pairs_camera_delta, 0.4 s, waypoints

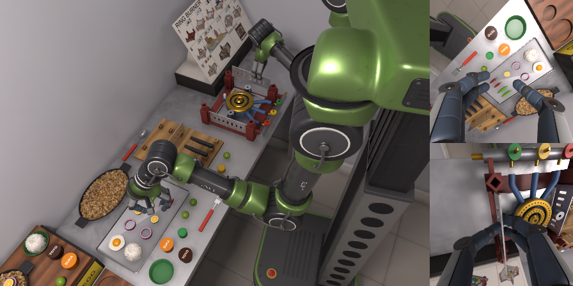R 181 -279 1460, -7 69 72, -48 61 -63, 0, tips 0 -6 144, 12 7 146, -12 6 146. L -182 190 1051, 9 59 80, -96 26 -9, 39, tips 0 28 145, 12 -28 146, -12 -27 147. Base. Camera 2011, -9 -59 -80

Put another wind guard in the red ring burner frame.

R: position x=-1 y=+4 z=+8 rotation rx=-1.0 ry=+2.0 rz=-1.4 thumb thumb_x=+0 thumb_y=+31 thumb_z=-22 index index_x=+0 index_y=-28 index_z=-18 middle middle_x=+0 middle_y=-32 middle_z=-21 | L: position x=+0 y=+0 z=+0 rotation rx=+0.0 ry=+0.1 rz=+0.0 thumb thumb_x=+0 thumb_y=+0 thumb_z=+0 index index_x=+0 index_y=+0 index_z=+0 middle middle_x=+0 middle_y=+0 middle_z=+0 | base forward=+0 left=+0 turn_left=+0.0
